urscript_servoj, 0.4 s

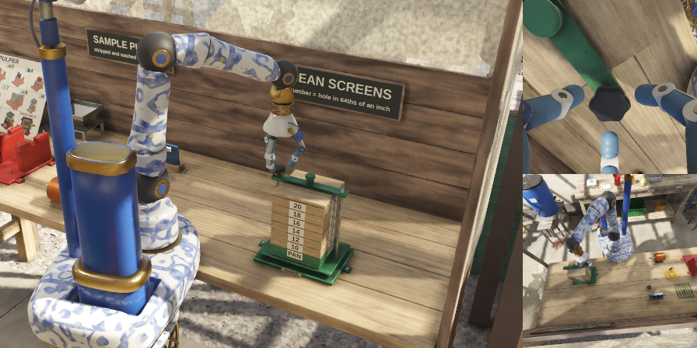R joints 27 1 -30 110 1 70 -162, 258 -295 1085, 1 1 -100, -25 97 1, 52, tips 0 -34 146, 30 17 147, -29 17 146. Torso joints 519. Base. Camera -1229 -609 1859, 86 21 -47, 25 -97 3
servoj([0.4665, 0.0131, -0.5286, 1.9157, 0.0217, 1.2194, -2.8211])
rq_move(162)
set_thumb([0.000, -0.034, 0.146])
set_index([0.030, 0.017, 0.147])
set_middle([-0.029, 0.017, 0.146])
set_torso([0.519])
set_base([0.000, 0.000, 0.0000])

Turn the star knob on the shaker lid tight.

servoj([0.4690, 0.0247, -0.5297, 1.9567, 0.0283, 1.1639, -2.8538])
rq_move(161)
set_thumb([0.000, -0.035, 0.146])
set_index([0.030, 0.016, 0.146])
set_middle([-0.030, 0.017, 0.146])
set_base([0.000, 0.000, 0.0002])
